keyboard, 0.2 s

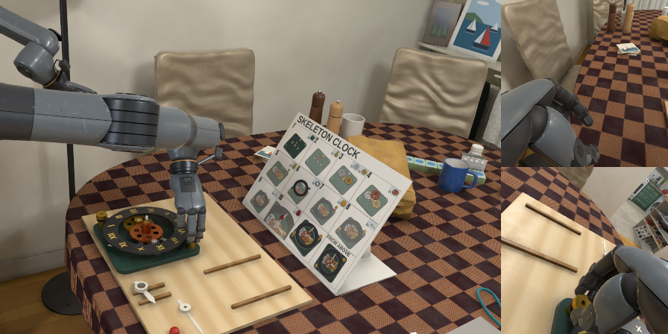R -58 670 988, 2 100 -1, 26 -1 -97, 15, tips 16 30 123, 25 62 125, 6 62 124, -13 41 58. L -365 561 1307, 45 84 -29, -40 -10 -91, 13, tips 16 -26 123, 25 -67 125, 6 -43 74, -13 -40 67. Base. Camera 736, 5 44 90, 99 -11 0

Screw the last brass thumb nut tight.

R> s1 e23 x15
